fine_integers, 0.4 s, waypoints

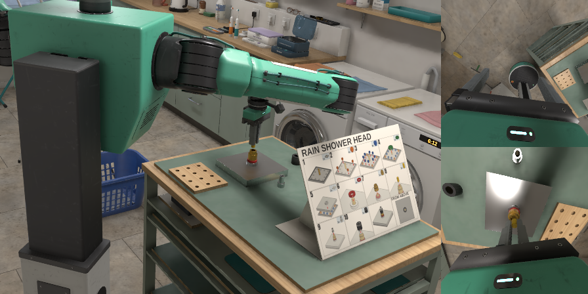R 571 -311 129, 1 0 -100, -95 31 -1, 12. L 610 294 406, 0 0 -100, 0 -100 0, 110. Base. Camera -1070 -595 837, 89 22 -41, 27 -96 7
57097,-31108,12886,-18437,25373,-67,1248,60966,29379,40612,31410,16,-25,11000,0,0,0

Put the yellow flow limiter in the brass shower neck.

57241,-31271,11891,-19316,24719,-56,863,60958,29374,40619,31417,18,-18,11000,-9,4,1
